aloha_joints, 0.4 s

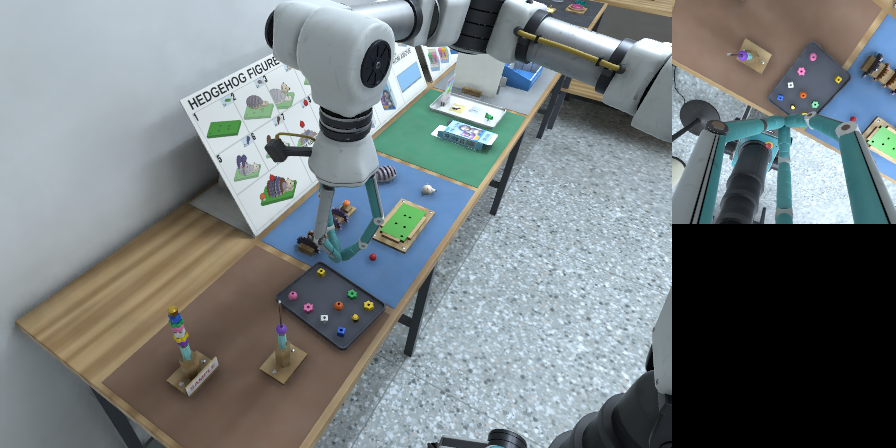R joints 98 25 -83 98 -86 97 -9, 478 12 191, -1 0 -100, -13 -99 0, 0, tips 0 -5 200, 5 3 200, -6 4 200. Torso joints 288. Camera 301 448 671, 29 -68 -67, -91 -42 4
[1.710, 0.431, -1.456, 1.710, -1.503, 1.699, -0.152, 0.00, 0.000, -0.005, 0.200, 0.005, 0.003, 0.200, -0.006, 0.004, 0.200, 0.288]

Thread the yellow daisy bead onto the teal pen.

[1.673, 0.534, -1.466, 1.823, -1.527, 1.676, -0.155, 0.13, 0.000, -0.018, 0.200, 0.015, 0.009, 0.200, -0.015, 0.009, 0.199, 0.288]
